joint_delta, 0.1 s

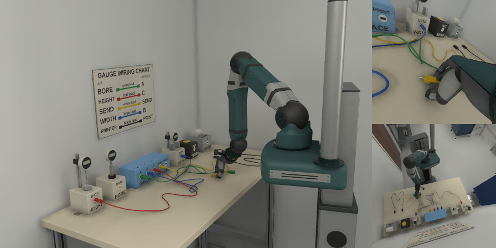R joints 43 52 130 -43 30, 411 -286 -4, 30 13 -94, 39 -92 0, 6, tips 17 31 106, 18 60 108, 6 43 72. Torso joints 699. Base. Camera 9 1314 626, 32 -92 -22, -95 -32 -3

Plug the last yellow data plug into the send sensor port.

R504531515406625498t500502499i500498499m500500500 B500500500
